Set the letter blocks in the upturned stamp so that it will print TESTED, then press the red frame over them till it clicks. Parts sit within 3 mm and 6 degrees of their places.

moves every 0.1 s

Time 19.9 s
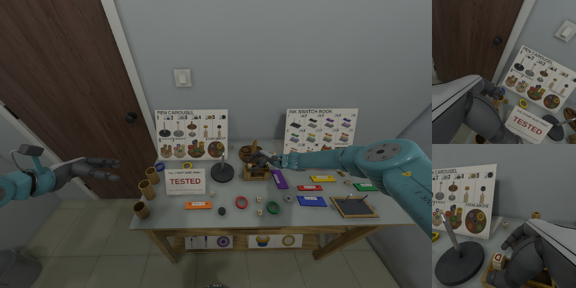C541 R546637372431572500500501600033t515513625i515579626m507543570e593556297 L424586321578554531554466423096t515512623i521394624m504394625e383588224

Rm500501504
Rm500501503
R500499501
hold
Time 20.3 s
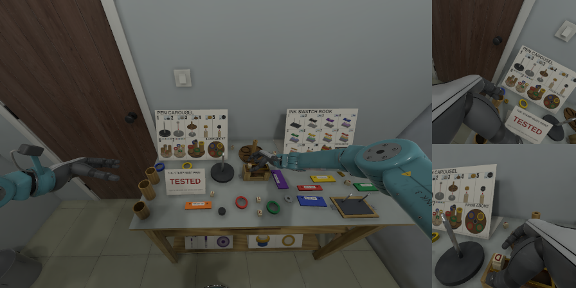C541 R546637372431572500500501600034t515513625i515580625m506544574e593555297 L424586321578554531554466423096t515512623i521394624m504394625e383588224

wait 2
Lm500501500
Li498500500m500515500
Li496500500m500547485
Li495500500m501555465
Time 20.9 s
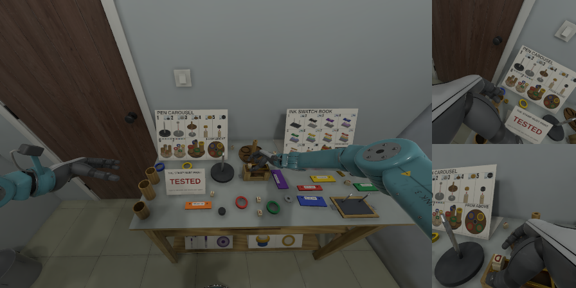C541 R546637372431572500500501600034t515513625i515580625m506544574e593555297 L424586321578554531554466423092t515512623i519395624m504415623e383588224

Lm502541453
Li498500500m502517465
Lm501505483
Lm500501494
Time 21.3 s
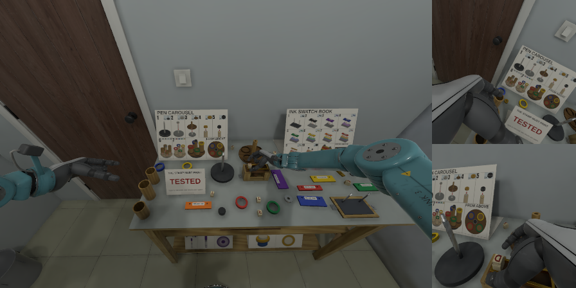C541 R546637372431572500500501600034t515513625i515580625m506544574e593555297 L424586321578554531554466423072t515512623i516395624m506456576e383588224

hold
R500499500 L500498500500500502500t500495501i500505501m500500499
R500496500e506500498 L500495500500501507500t500489501i500511501
R500490500 L501493500499502511500t500488501i500512501
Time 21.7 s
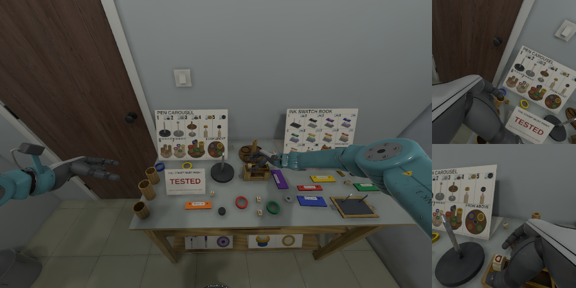C541 R546637372431572499500501600034t515513625i515580625m506544574e594555297 L424585321577555531555467423067t515509624i516398625m506456574e382587225

R501482500 L502493500499502512500t500487500i500513500
R502473494 L501494501499502509500t500488500i500513500
R505470483 Lt500488500i500511500
R507470471 Lt500489500i500510500m500500499
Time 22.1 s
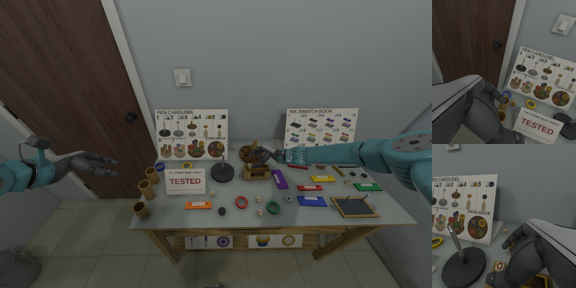C541 R547626369431572500500501600034t515513625i515580625m506544574e602547294 L424583321569566528557474422040t515491624i516417625m506456574e378581229

R509471462 Lt500499500i500502500m500501500
R510473456500499499500 Lt500497500i500504500
R511475454 Lt499500500i500499500m500500501
R511476454 Lt500499500
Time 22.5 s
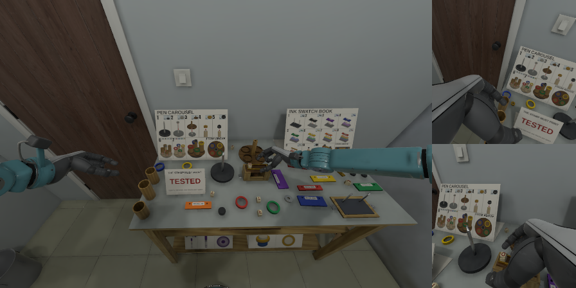C541 R551615352432573500500500600034t515513625i515580625m506544574e620541279 L424583321569566528556474422032t515487624i516422625m506457574e378581229

R511476454500499500500 Li499498500
R511477454
R511478454499499499500
R510480458e519494456
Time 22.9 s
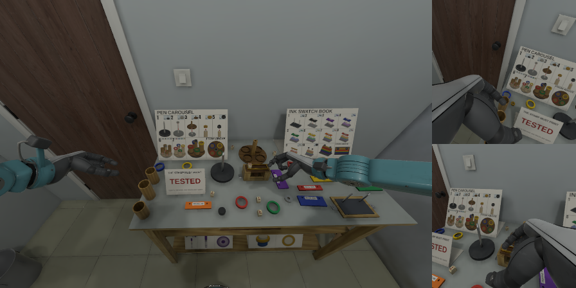C541 R556606335433574501500499600034t515513625i515580625m506544574e631536260 L424583321569566528556474422033t515487624i515420625m506456575e378581229

R508483464e516505457
R505489474499498500500
R501495488 L500500500
hold
